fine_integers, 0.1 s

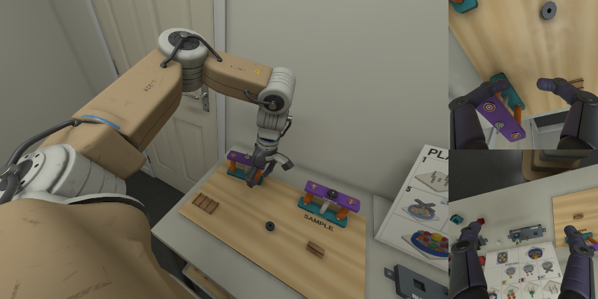R 337 -231 308, 0 0 -100, 0 100 0, 126, tips 0 -74 146, 0 74 147. L 426 277 109, 0 1 -100, -100 1 0, 37, tips 0 27 130, 0 -26 130. Base. Head 48 39. Camera 82 64 549, 52 58 -63, 75 -67 0
33713,-23107,30816,3,-31385,11,12610,0,-7440,14611,0,7364,14674,42613,27684,10862,-22019,22279,105,3668,0,2702,13001,0,-2626,13041,0,0,0,8413,6732

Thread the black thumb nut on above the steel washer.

33715,-23107,30815,2,-31392,8,12610,0,-7436,14613,0,7361,14675,39889,22717,9527,-21692,22729,103,3667,0,2695,13003,0,-2637,13032,-4,10,2,8409,6732
